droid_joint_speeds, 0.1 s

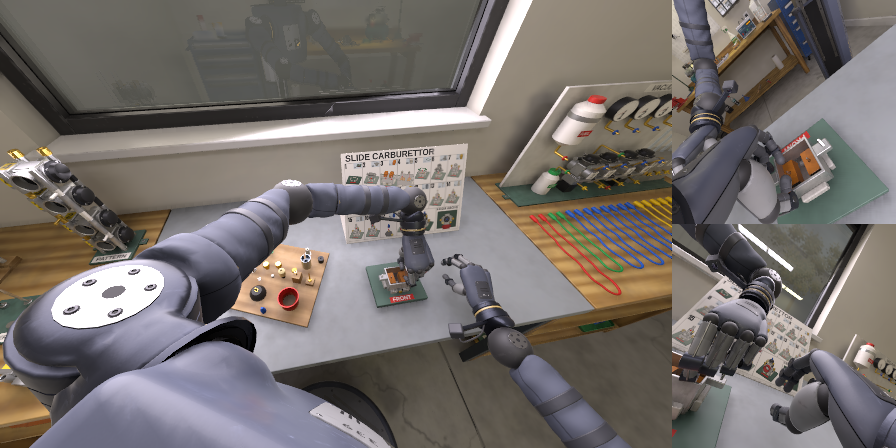R joints 27 39 -60 100 -46 -15 99, 561 -49 71, 52 49 -70, 64 31 70, 23, tips 15 28 125, 24 66 125, 6 65 125, -10 40 66, -21 40 59. L joints 68 19 -85 65 111 -83 -99, 496 47 47, -1 -2 -100, 76 65 -2, 8, tips 18 -29 105, 18 -61 107, 7 -43 69, -10 -41 61, -21 -40 55. Torso joints 722. Base. Head 32 48. Camera 116 42 632, 56 36 -74, 54 -84 0

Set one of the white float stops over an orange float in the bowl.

[-0.01, 0.01, 0.00, 0.02, 0.00, -0.01, 0.00, 0.76, 0.000, 0.000, 0.000, 0.000, 0.000, 0.000, 0.000, 0.000, 0.000, 0.000, 0.000, 0.000, 0.000, 0.000, 0.000, 0.02, 0.03, 0.02, 0.07, 0.00, -0.01, 0.05, 0.90, 0.000, 0.000, 0.000, 0.000, 0.000, 0.000, 0.000, 0.000, 0.051, 0.001, 0.006, 0.044, -0.004, 0.010, 0.041, 0.000, 0.000, 0.000, 0.00, 0.00, 0.00]
